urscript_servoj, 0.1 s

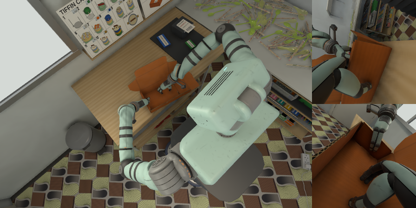R joints 79 50 -105 105 53 -23 40, 428 -75 775, 0 0 -100, 43 90 0, 42, tips 13 9 105, 17 63 106, 3 65 105. L joints 29 33 -32 96 95 -67 -68, 462 75 788, 42 -27 -87, 30 94 -15, 4, tips 13 -34 102, 17 -51 104, 4 -52 104. Torso joints 242. Base. Camera 67 208 1764, 32 -17 -93, -66 -75 -9
servoj([1.3813, 0.8783, -1.8267, 1.8388, 0.9293, -0.4003, 0.6943]) # right
rq_move(122) # right
set_thumb([0.013, 0.009, 0.105]) # right
set_index([0.017, 0.063, 0.106]) # right
set_middle([0.003, 0.065, 0.105]) # right
servoj([0.5102, 0.5708, -0.5586, 1.6780, 1.6562, -1.1696, -1.1832]) # left
rq_move(242) # left
set_thumb([0.013, -0.034, 0.102]) # left
set_index([0.017, -0.051, 0.104]) # left
set_middle([0.004, -0.052, 0.104]) # left
set_torso([0.242])
set_base([0.000, 0.000, 0.0000])

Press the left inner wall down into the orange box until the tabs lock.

servoj([1.3655, 0.8674, -1.8314, 1.8177, 0.9208, -0.3906, 0.6863]) # right
rq_move(98) # right
set_thumb([0.015, 0.006, 0.105]) # right
set_index([0.018, 0.068, 0.106]) # right
set_middle([0.003, 0.067, 0.106]) # right
servoj([0.4907, 0.5482, -0.5464, 1.6396, 1.6728, -1.1433, -1.2707]) # left
rq_move(255) # left
set_thumb([0.016, -0.049, 0.097]) # left
set_index([0.017, -0.043, 0.102]) # left
set_middle([0.004, -0.048, 0.102]) # left
set_torso([0.241])
set_base([0.000, 0.000, -0.0001])
